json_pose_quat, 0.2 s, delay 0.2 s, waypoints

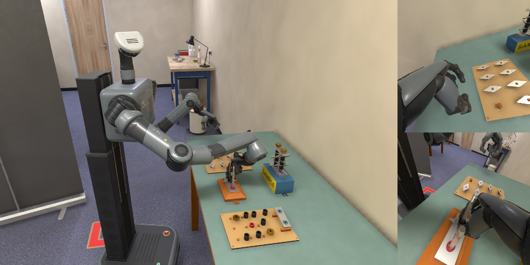R 538 -93 56, -31 -16 -94, -29 96 -7, 5, tips 17 33 124, 25 63 125, 6 45 64, -14 43 57. L 423 267 143, 9 -34 -94, -90 -43 7, 16, tips 17 -24 108, 26 -68 109, 6 -44 75, -13 -40 67. Base. Camera 478 -1142 754, -8 91 -40, 100 9 0
{"right": {"position": [0.538, -0.093, 0.056], "rotation": [0.169, 0.136, -0.974, 0.059], "gripper": 0.005, "thumb": [0.017, 0.033, 0.124], "index": [0.025, 0.063, 0.125], "middle": [0.006, 0.045, 0.064], "ring": [-0.014, 0.043, 0.057]}, "left": {"position": [0.423, 0.267, 0.143], "rotation": [0.122, 0.836, -0.519, 0.128], "gripper": 0.016, "thumb": [0.017, -0.024, 0.108], "index": [0.026, -0.068, 0.109], "middle": [0.006, -0.044, 0.075], "ring": [-0.013, -0.040, 0.067]}, "base": [0.000, 0.000, 0.000]}

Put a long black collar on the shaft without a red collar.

{"right": {"position": [0.538, -0.093, 0.091], "rotation": [0.173, 0.134, -0.974, 0.062], "gripper": 0.010, "thumb": [0.017, 0.029, 0.124], "index": [0.025, 0.066, 0.125], "ring": [-0.013, 0.042, 0.056]}, "left": {"rotation": [0.122, 0.834, -0.523, 0.127], "gripper": 0.015, "index": [0.026, -0.069, 0.110]}}
